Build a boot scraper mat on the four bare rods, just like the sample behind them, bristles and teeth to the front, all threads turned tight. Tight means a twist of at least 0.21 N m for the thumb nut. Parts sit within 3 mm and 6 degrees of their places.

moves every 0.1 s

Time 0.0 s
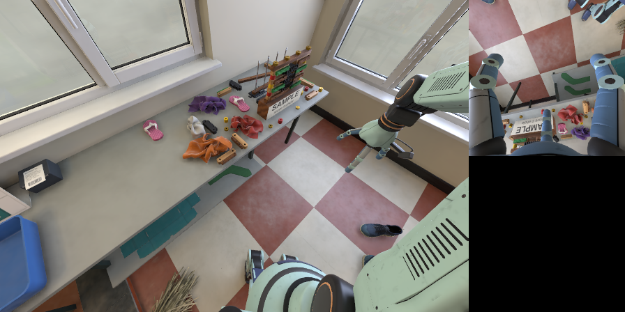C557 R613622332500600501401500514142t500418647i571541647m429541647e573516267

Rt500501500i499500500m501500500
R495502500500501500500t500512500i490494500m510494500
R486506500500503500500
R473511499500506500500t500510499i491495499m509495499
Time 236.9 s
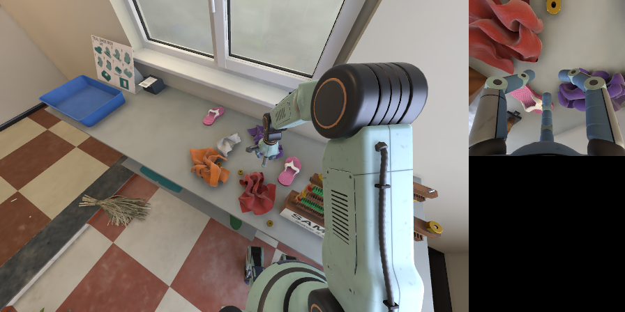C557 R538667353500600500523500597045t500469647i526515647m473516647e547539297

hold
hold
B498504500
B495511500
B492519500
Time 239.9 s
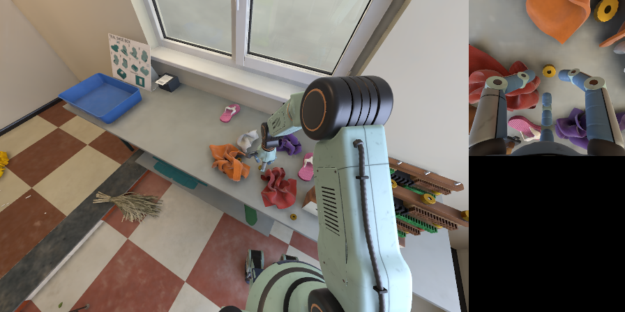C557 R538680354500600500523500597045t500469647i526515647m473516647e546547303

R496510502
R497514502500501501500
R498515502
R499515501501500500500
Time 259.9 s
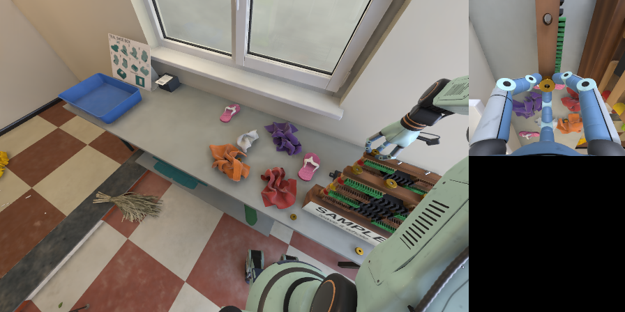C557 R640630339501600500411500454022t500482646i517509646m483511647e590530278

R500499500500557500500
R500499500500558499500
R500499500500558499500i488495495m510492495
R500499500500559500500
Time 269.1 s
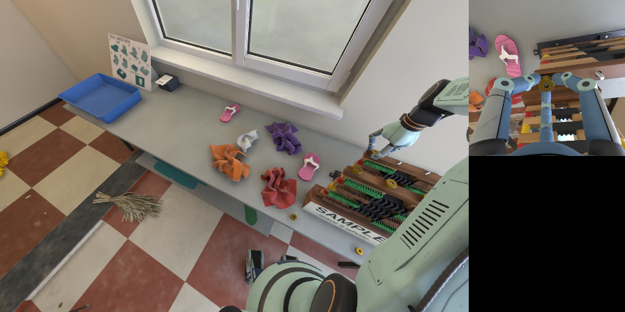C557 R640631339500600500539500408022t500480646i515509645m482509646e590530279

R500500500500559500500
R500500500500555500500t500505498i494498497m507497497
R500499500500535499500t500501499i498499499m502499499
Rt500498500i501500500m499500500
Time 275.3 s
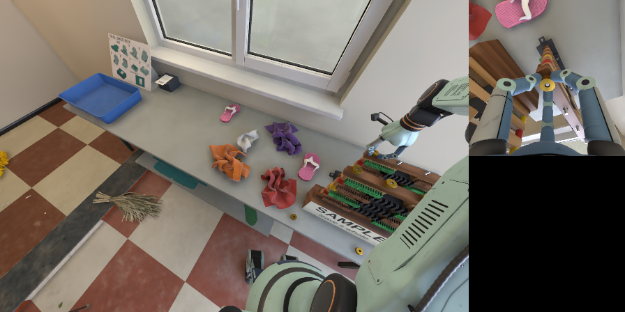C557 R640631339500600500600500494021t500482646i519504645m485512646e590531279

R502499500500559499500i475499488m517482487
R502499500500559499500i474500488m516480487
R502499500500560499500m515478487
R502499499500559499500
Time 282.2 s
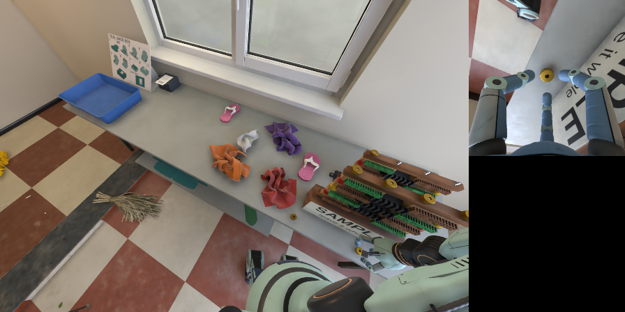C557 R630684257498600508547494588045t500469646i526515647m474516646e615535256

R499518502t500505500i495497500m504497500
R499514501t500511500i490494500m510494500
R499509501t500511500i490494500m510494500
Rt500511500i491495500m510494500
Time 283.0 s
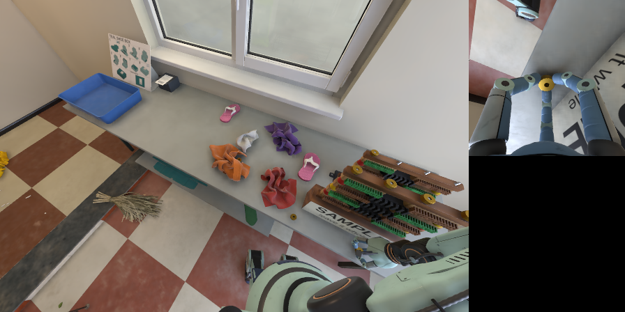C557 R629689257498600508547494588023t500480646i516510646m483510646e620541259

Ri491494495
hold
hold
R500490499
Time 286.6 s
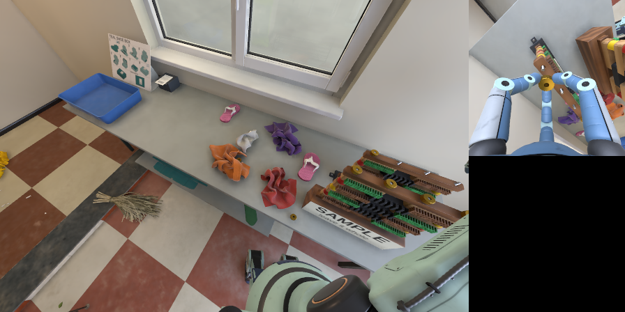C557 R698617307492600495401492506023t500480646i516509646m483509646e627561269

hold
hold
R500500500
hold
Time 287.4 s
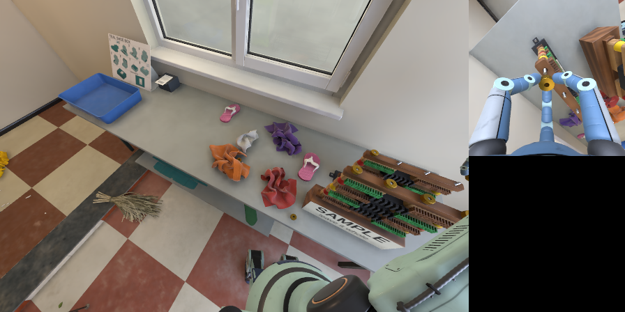C557 R699622307494600496400494506023t500480646i517509646m483510646e627559268

R500516498
R501512499500500499500
R501507500
R500504500
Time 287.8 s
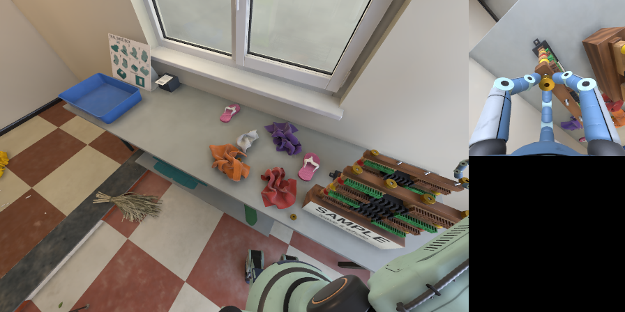C557 R700627307495600496400496506023t500480646i517509646m483510646e626557268

R500504500
R500503500
R500502500
R500501500
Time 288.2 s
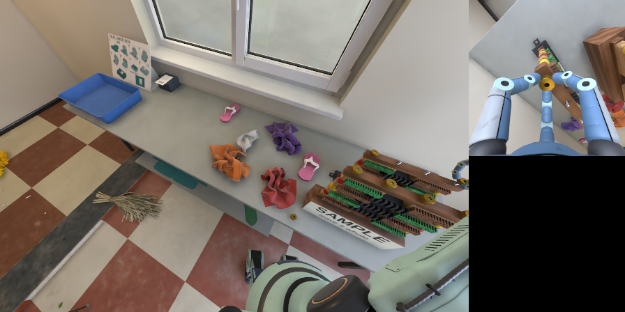C557 R700628307495600496400496506023t500480646i517509646m483510646e626557268

R500501500
hold
hold
R500501500
R500503500
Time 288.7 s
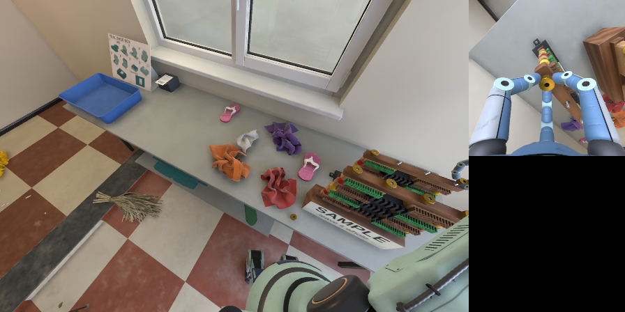C557 R700628307495600496400496506023t500480646i517509646m483510646e626557269

R500503500
R500503500500503499500
R500502500500523498500
R500500499500544497500
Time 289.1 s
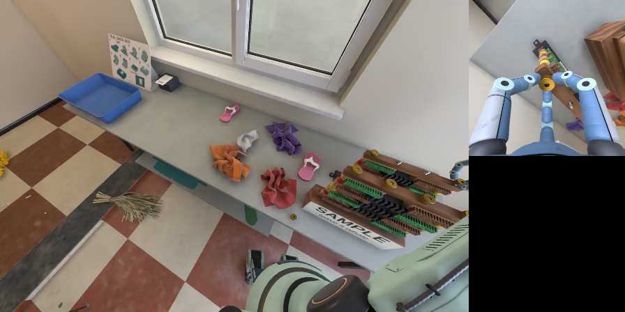C557 R699629307496600497402497520023t500480646i517509646m484510646e625556268

R500500499500554497500i491495496m508494496
R500500499500556497500
R500500499500555497500
R500500499500556497500
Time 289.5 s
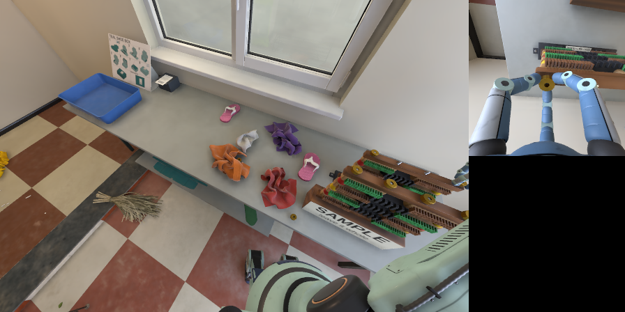C557 R700629307499600499449500586023t500481645i517509646m483510646e624553268

R500500499500555498500
R500500499500555499500
R500500499500556500500
R500500499500556500500
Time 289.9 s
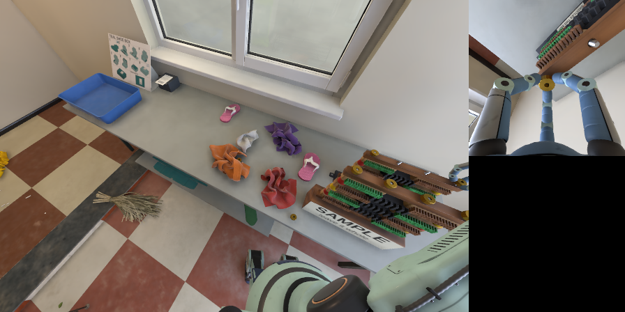C557 R699629307500600500531500595023t500481645i517509646m483510646e623552267

R500500499500555500500t500507497i491495496m508493495
R500500499500556500500
R500500499500556500500
R500500499499556500500
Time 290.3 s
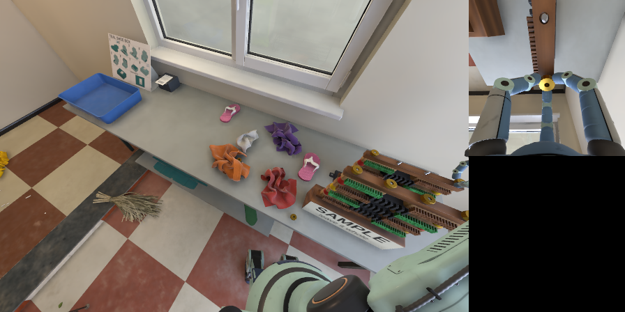C557 R699630307500600501592499540023t500480646i517509646m484510646e623551267

R500500499499555500500
R500500499500556500500
R500500499500556499500
R500500499500556500500
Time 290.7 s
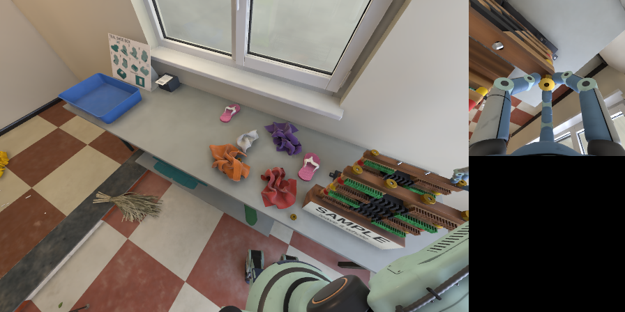C557 R700630307501600500591500459023t500480646i517509646m484509645e623551267

R500500500500556500500i490497496m507494497
R500500500499555500500
R500500500500555500500
R500500499500556500500
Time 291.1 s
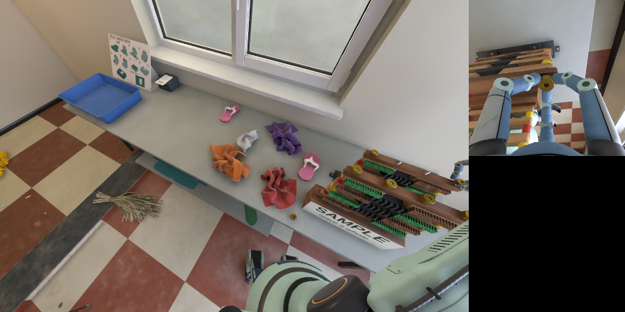C557 R700630307501600500530500405023t500480646i516509646m482509646e623552267

R500500499500556500500
R500500500500555500500i493496497m509495496
R500500500500555500500
R500500500500552500500t500506498i495497498m507496497
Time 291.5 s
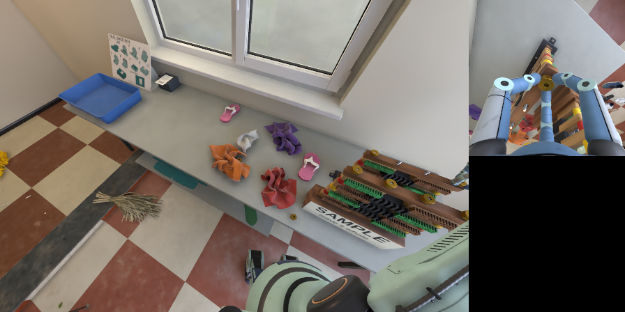C557 R700630307500600500457500410023t500480646i516509646m482509646e623552267

R500500500500532500500t500502499i498499499m502498499
Rt500499500i501501500m499500500
R500500500500502500500t500497500i502502500m497501500
Rt500497500i502502500m497501500
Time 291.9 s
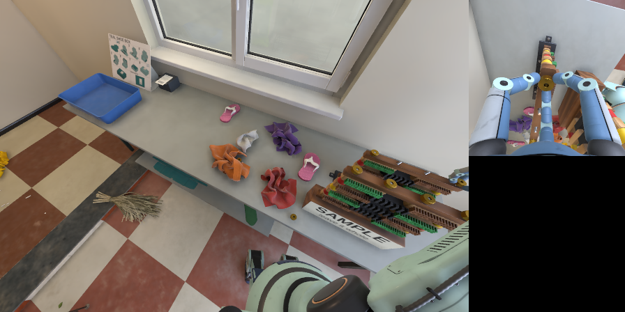C557 R700630307500600500426500433026t500478646i517510646m481510646e623552267

Ri502501500
Ri503501500m498501500
Rt500499500m499502500
Ri503501500
Ri502501501
Rt500499501
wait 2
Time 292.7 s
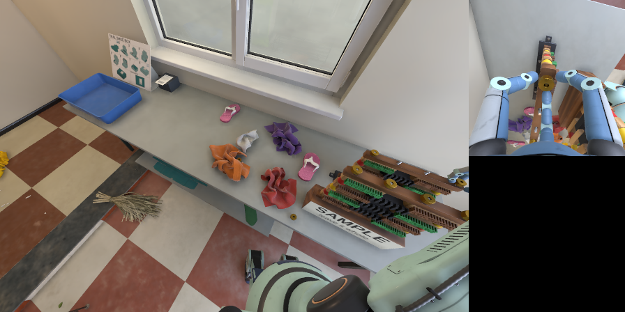C557 R700630307500600501426500433034t500475647i522513647m478512646e623552267

R500500500500475500500
R500500500500450500500
R500500500500442500500
R500500500500442500500
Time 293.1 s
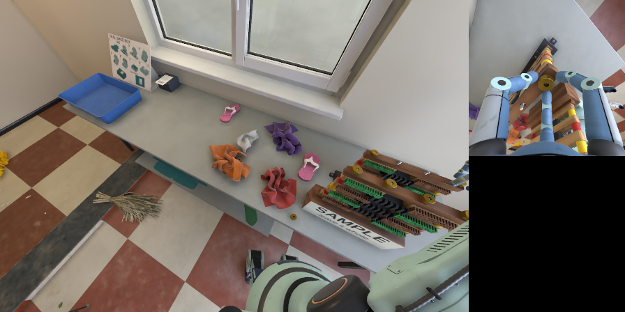C557 R700630307500600500475500403034t500475647i522513647m478512646e623552267

R500500500500441500500
R500500500500441500500
R500500500500442500500
R500501500500442500500
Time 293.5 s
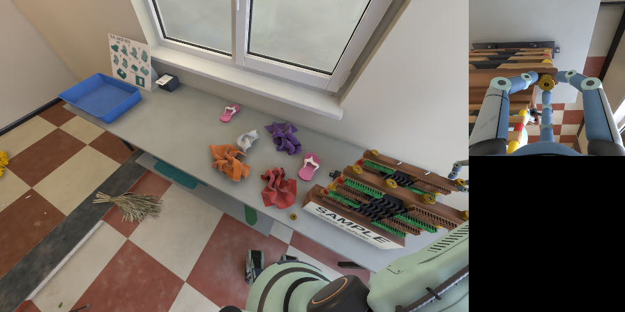C557 R700630307501600500560500420034t500475647i522513647m478512646e623551267

R500501500500442501500
R500500500500442501500
R501500500500442500500
R500500500500442500500
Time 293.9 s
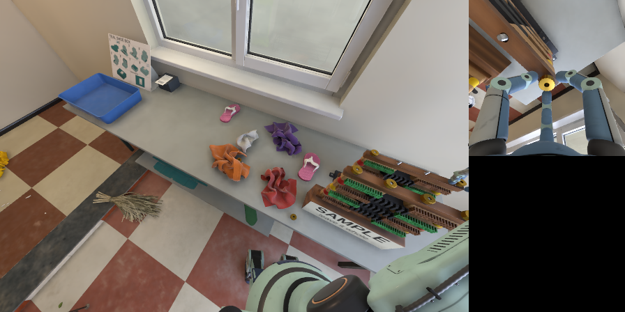C557 R700630307501600500600499495034t500475647i522513647m478512646e623552268

R500500500500441500500
R500500500500441500500
R500500500500441501500
R500500500500441501500
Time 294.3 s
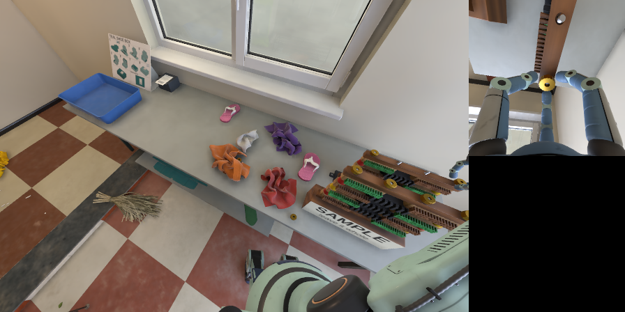C557 R700630307501600500574499567034t500475647i522513647m478512646e623552267

R500500500500442500500
R500500500500442500500
R500500500500441500500
R500500500500442500500
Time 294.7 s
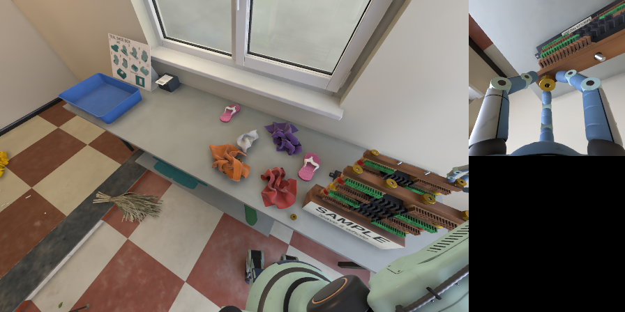C557 R700630307500600500494500600034t500475647i522513647m478512646e623552267

R500500500500442500500
R500500500500441500500
R500500500500442500500
R500500500500441500500t500506500i495497500m505497500
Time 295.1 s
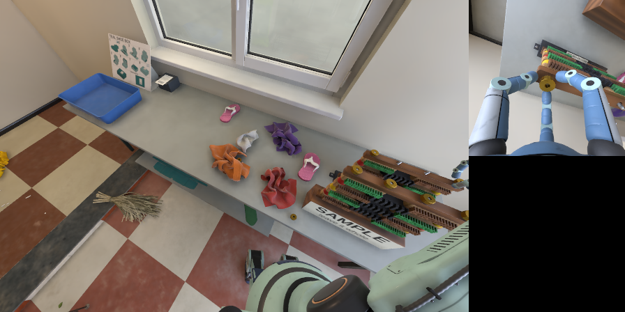C557 R700630307500600500413500550034t500475647i522513647m478512646e623552267

R500500500500441500500i491495500m509495500
R500500500500446500500t500506500i495497500m504498500
R500500500500467500500t500506500i495497500m500501500
R500500500500488500500t500504498i496497497m505499497
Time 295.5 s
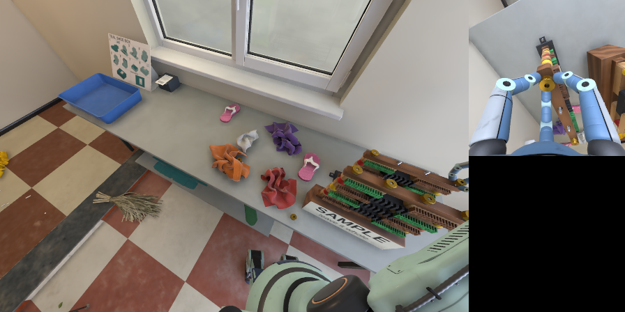C557 R700630307500600500402500479025t500480648i517510648m481509647e623552267

Rt500506496i492495495m511496495
hold
hold
Rt500506498m509496497
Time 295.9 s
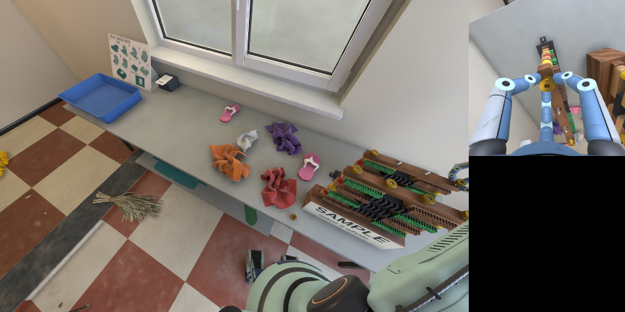C557 R700630307500600500403500477023t500481646i517510646m482509646e623552267

hold
hold
R499499499
hold
hold
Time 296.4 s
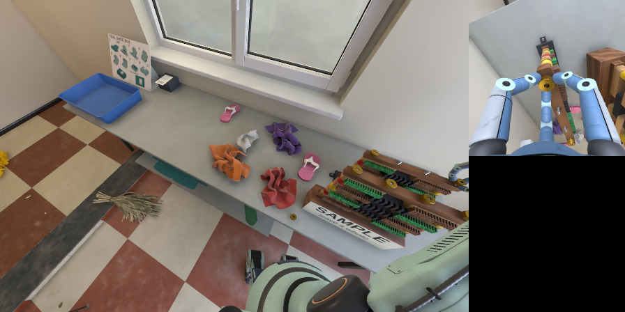C557 R699630307500600500403500477023t500481647i517510646m482509647e623552267

R500499500500525500500t500508497i491495496m511496495
R500499500500550500500t500507497i492496497m510496496
R500499499500558500500t500507497i490496496m510494495
R500499499500559500500t500508497i488495495m510493495
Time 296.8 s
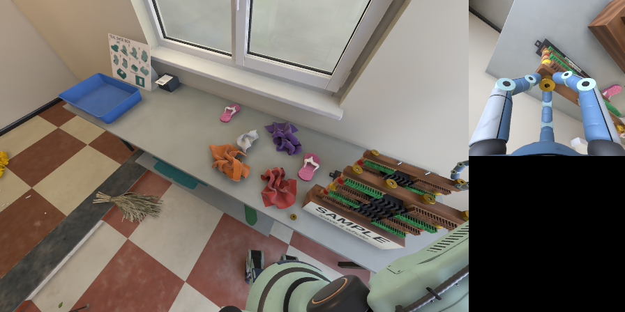C557 R700630307500600501411500545023t500481646i517509647m483510647e623552267

R500499500499559500500t500508496i487495494m511492494
R500499500499560500500
R500499500500559499500
R500499500500559499500
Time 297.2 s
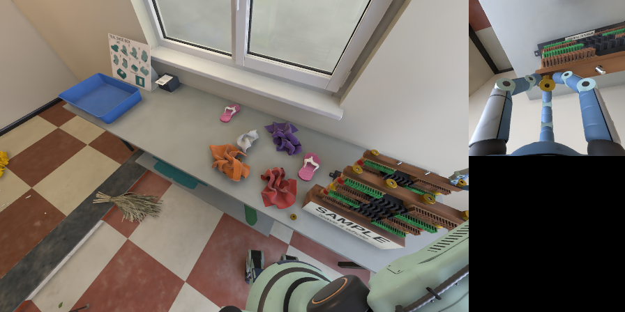C557 R700630307501600500480500598022t500481646i517509647m483510646e623552268

R500499499500559500500
R500499499500558500500
R500499500500559500500
R500499500500559500500
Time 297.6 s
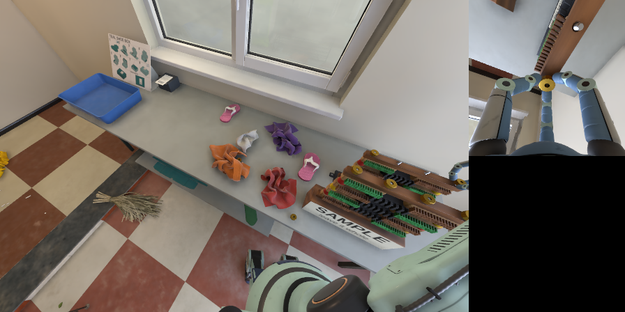C557 R699630307500600500564500577022t500481646i517509646m483510646e623552268

R500499499500560500500
R500499499500559499500i487496495m510492495
R500499499500558499500
R500499499500558500500
